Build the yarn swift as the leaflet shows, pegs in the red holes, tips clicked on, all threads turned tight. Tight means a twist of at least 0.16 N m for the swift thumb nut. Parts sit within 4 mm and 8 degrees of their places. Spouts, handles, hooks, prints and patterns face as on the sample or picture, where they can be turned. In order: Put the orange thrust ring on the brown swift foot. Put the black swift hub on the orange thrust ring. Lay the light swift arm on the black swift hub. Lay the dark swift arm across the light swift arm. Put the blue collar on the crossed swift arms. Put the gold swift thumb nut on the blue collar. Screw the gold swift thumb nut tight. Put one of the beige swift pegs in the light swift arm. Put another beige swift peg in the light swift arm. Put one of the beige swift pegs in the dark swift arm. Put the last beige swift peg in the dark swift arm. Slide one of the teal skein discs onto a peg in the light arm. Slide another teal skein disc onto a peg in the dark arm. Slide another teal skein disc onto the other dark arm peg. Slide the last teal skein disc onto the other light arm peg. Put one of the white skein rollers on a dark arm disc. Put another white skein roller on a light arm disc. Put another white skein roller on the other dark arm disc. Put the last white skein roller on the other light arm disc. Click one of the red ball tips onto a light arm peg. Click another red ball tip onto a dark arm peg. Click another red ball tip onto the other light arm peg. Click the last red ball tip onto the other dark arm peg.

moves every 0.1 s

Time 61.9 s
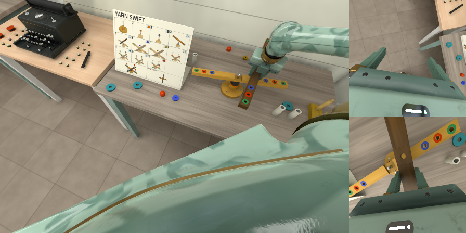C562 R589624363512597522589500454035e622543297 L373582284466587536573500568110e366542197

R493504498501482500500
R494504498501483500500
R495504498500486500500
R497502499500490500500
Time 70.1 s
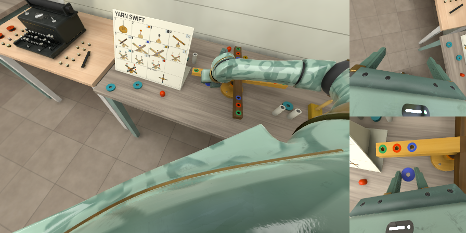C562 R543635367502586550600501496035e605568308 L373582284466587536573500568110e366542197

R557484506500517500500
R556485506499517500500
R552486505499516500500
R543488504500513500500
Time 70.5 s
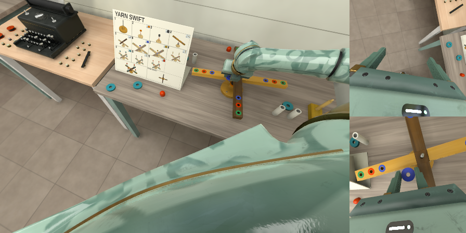C562 R567628369514587548596501471035e615556303 L373582284466587536573500568110e366542197

R533490503500510499500
R518494502500506499500
hold
R500500500
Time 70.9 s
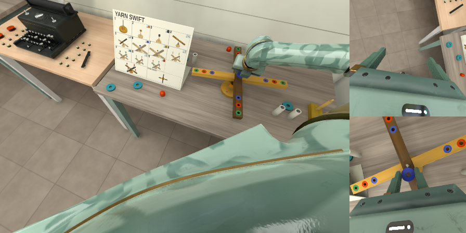C562 R576626370519587546592500462035e618552301 L373582284466587536573500568110e366542197

hold
R500500501
R504501508
R507502515
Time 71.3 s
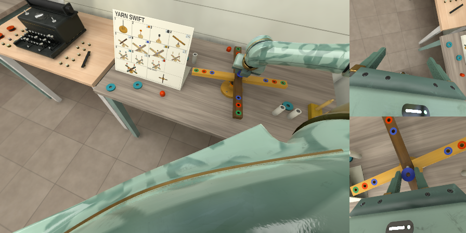C562 R577626372519587546592500462035e617553301 L373582285466587536573500568110e366542197

R506505515
R504508510
R502509505
R501509501
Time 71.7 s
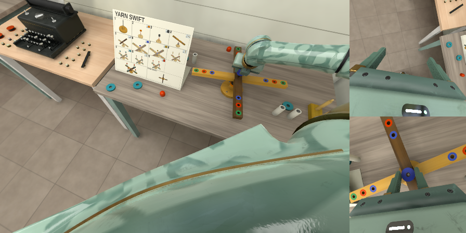C562 R579630376519587546592500462035e616555303 L373582284466587536573500568110e366542197

R500509500
R500509499
R500509500
R500509500
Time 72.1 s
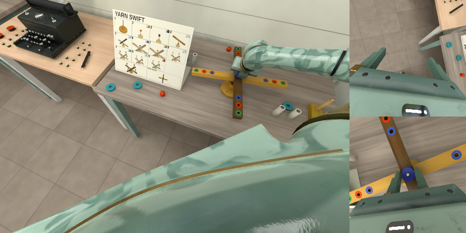C562 R579634376519587546593500462035e615557303 L373582284466587536573500568110e366542197

R500506499
R500502499
hold
hold
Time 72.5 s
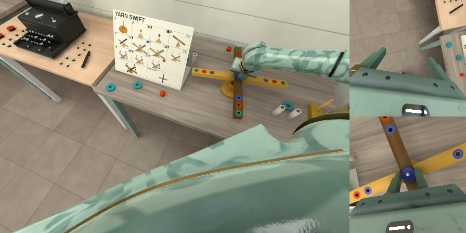C562 R579635376519586546592500462035e614558303 L373582285466587536573500568110e366542197

hold
R500501500500499501500
hold
R500500500500500500517
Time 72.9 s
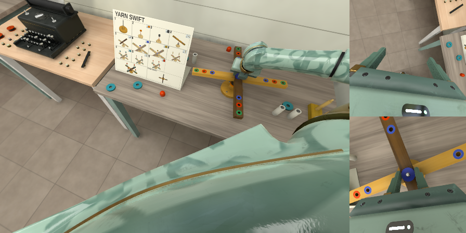C562 R579635376518587547593500463035e615558303 L373582285466587536573500568110e366542197

R500501500
hold
hold
R501494500
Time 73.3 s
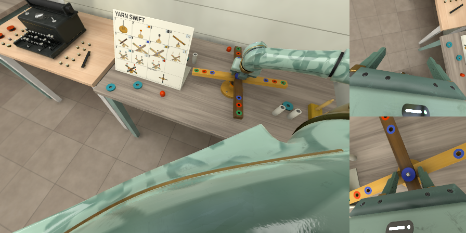C562 R579635376519586547593500463051e615558303 L373582285466587536573500568110e366542197

R501482500499500500500
R500473499496500502496
R499473498489500504500
R498475498484500506500
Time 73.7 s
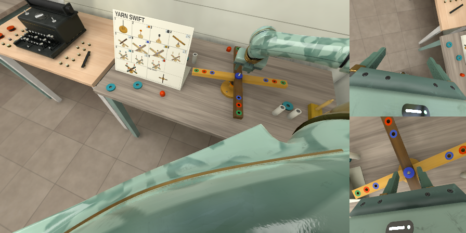C562 R578624376515592537593500463048e616553303 L373582285466587536573500568110e366542197

R497476498483500507500
R497475498482500508500
R498474498482500507500
R497475497483500507500
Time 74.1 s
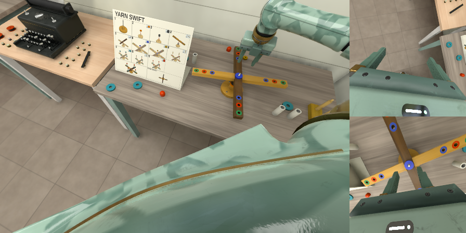C562 R577614375505599512593500463048e614552306 L373582284466587536573500568110e366542197

R497479497486500506500
R498485498490500504500
hold
hold
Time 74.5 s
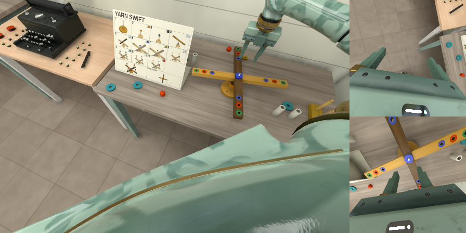C562 R577609374500600500593500463048e611551310 L373582284466587536573500568110e366542197

hold
hold
B503493505
B508482512
B514470521
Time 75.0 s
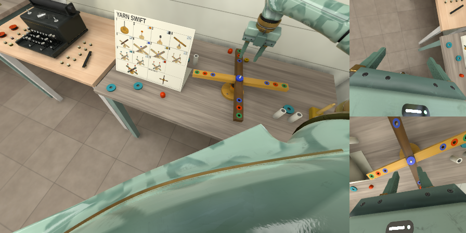C562 R577608375500600501593500463048e611552309 L373582285466587537573500568110e365542198

B519460528
B523452535
B525446539
B526444540
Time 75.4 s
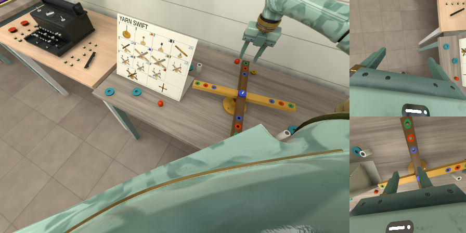C562 R577609374500600501593500463048e610552306 L373582285466587536573500568110e363542197

B527444540
B525448537
R499499500 B522454532
B517464526
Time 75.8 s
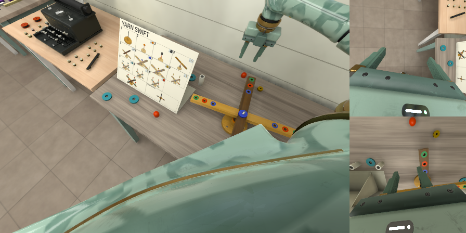C562 R576609374500600500593500463048e609551307 L373582284465587536573500568110e363542196

R498497498500500500500 B512474519
B506487510
R499498498
hold
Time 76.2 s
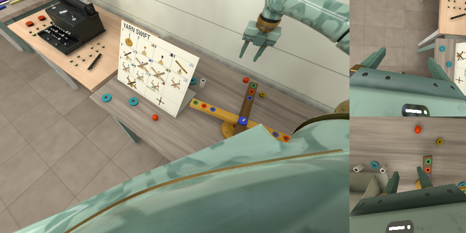C562 R576609374500600500593500463048e610552310 L373582284466587536573500568110e366542197

hold
hold
hold
hold
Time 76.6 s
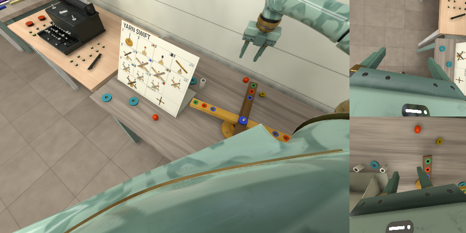C562 R577609374500600500593500463048e610552310 L373582284466587536573500568110e366542197

hold
R506505498500505500500
R513512497500510500500
R520518495500514500500
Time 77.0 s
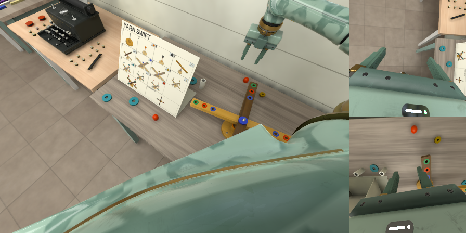C562 R580612373500600500589500454048e612552309 L373582284466587536573500568110e366542197

R524521494500517500500
R526523494500519500500
R526523494500519500500
R526524494500519500500
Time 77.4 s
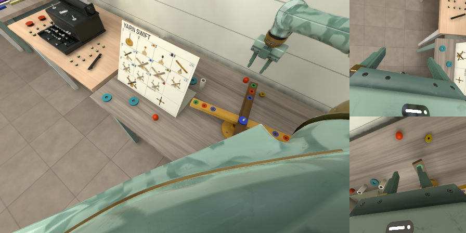C562 R591622371500600500573500431048e615551305 L373582284466587536573500568110e366542197

R527524494500519500500
R526523494500519500500
R525524494500519500500
R525524494501519500500
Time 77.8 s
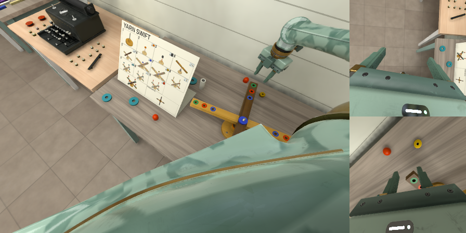C562 R602633368500600500550500413048e617552302 L373582284466587536573500568110e366542197

R525524494501519500500
R525525494500519500500
R524526495500519500500
R522527495500519499500
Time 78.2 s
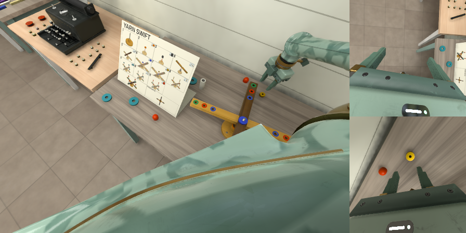C562 R613644366499600500523500403048e616555302 L373582284466587536573500568110e366542197

R519527496500518499500
R512525497500513500500
R506520498500508500500
R502512499500504500500
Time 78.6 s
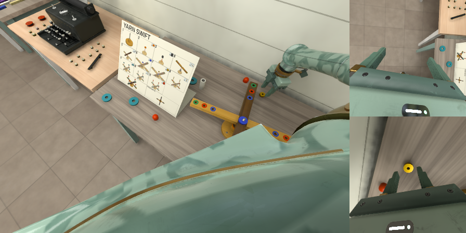C562 R617654365500600500506500400048e613561303 L373582284466587536573500568110e366542197

hold
hold
hold
hold
R500507499
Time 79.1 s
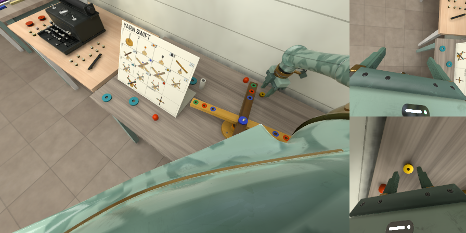C562 R618655365500600500505500400048e613562303 L373582284466587536573500568110e366542197

R500515499
R500517499
R500514500501500499500
R500508500
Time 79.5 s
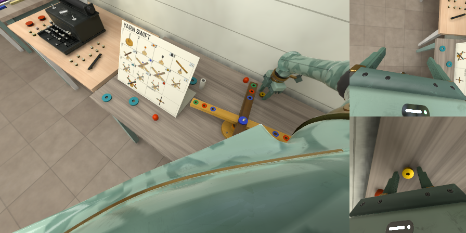C562 R617661365500600500505500400048e610567304 L373582284466587536573500568110e366542197

R500502499
R500500499
R500500500500500500460
R500500500500500500460
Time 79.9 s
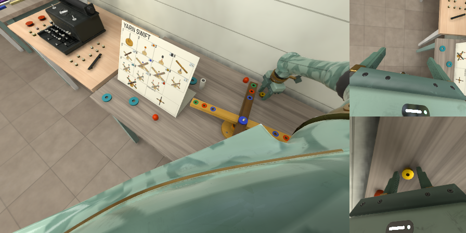C562 R617662365500600501505501400031e610567304 L373582284466587536573500568110e366542197

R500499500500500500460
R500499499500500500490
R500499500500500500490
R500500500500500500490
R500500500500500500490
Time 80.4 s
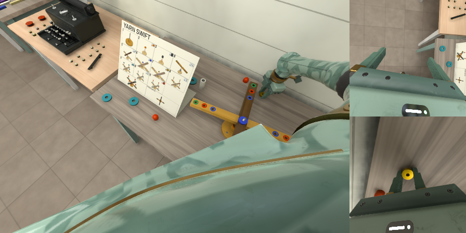C562 R617662365500600501505501400027e610567304 L373582284466587536573500568110e366542197

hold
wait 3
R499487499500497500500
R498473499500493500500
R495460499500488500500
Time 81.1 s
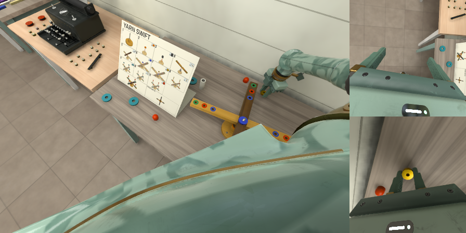C562 R617656364501600501510501401027e613563302 L373582284466587536573500568110e366542197

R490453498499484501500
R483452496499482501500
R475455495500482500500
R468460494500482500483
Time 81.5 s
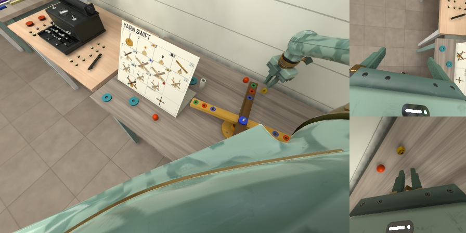C562 R610637363501600501535501406017e620550298 L373582284466587536573500568110e366542197

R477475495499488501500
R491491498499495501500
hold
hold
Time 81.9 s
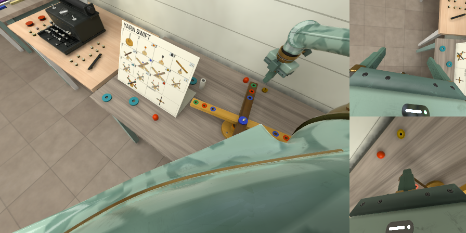C562 R604630362500600500545500411000e621547297 L373582284466587536573500568110e366542197

hold
R501501500500504501540
R504504501499509503540
R506506502498514504540
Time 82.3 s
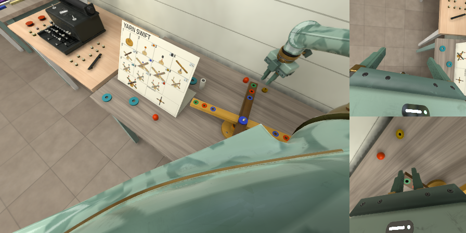C562 R605631362498600500539500408037e621547298 L373582285466587536573500568110e366542197

R507507503498517505511
R507507504499518505500
R507507504499518506500
R507507504499518506500
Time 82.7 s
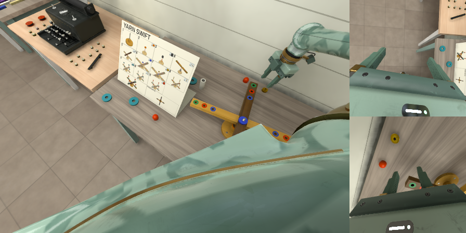C562 R608635364490599499514500401048e619550299 L373582284466587536573500568110e366542197

R507508504500518506500
R507508504500518506500
R508507504500518506500
R508507504501518505500
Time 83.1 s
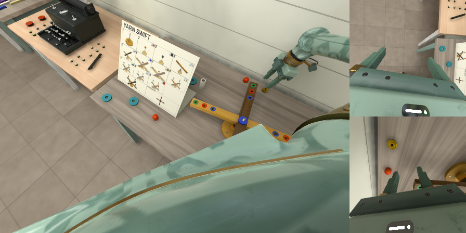C562 R611638366481598502487500401048e619552299 L373582284466587536573500568110e366542197

R507508504502518505500
R507507505502518506500
R508507505502518506500
R508507506503518505500
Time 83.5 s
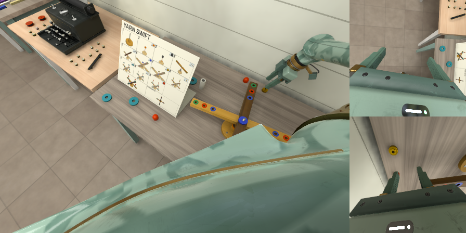C562 R614641368474596511460500408048e618554299 L373582284466587536573500568110e366542197

R508507506503519505500
R508507505503519505500
R508507505503518505500
R509507505504518504500
